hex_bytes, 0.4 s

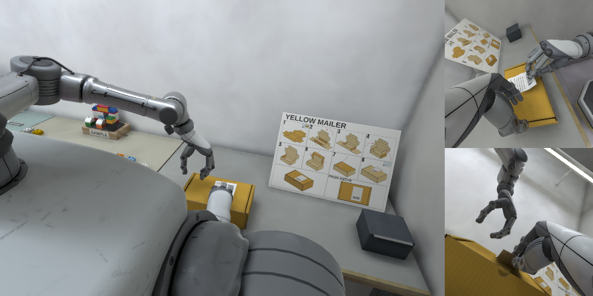R 24 538 627, 15 50 85, 13 -87 48, 0, tips 17 43 134, 25 55 136, 7 56 136, -11 54 131. L -66 508 698, -20 97 -11, -98 -21 -3, 42, tips 14 -22 134, 25 -80 136, 6 -80 135, -11 -80 131. Base. Camera 1437, 3 50 86, 100 -6 0

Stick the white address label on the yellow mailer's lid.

7FD7BC8278657FE807FFF80080080080780D809800800800800800800800800800800800800991800800800800800800800800800800800800800800800
